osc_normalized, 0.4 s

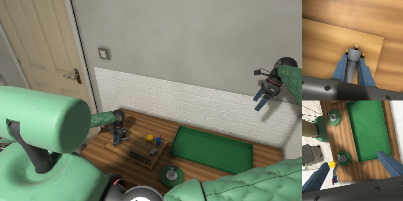R 784 -584 1247, -17 32 -93, 98 -6 -20, 110. L 692 215 791, -27 5 -96, 18 98 0, 25. Camera -123 -344 1854, 76 27 -59, 32 -95 -2

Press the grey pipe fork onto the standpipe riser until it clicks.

[0.002, 0.000, -0.002, 0.000, 0.000, 0.000, -1.00, 0.000, -0.004, 0.087, -0.012, -0.010, -0.008, 1.00]
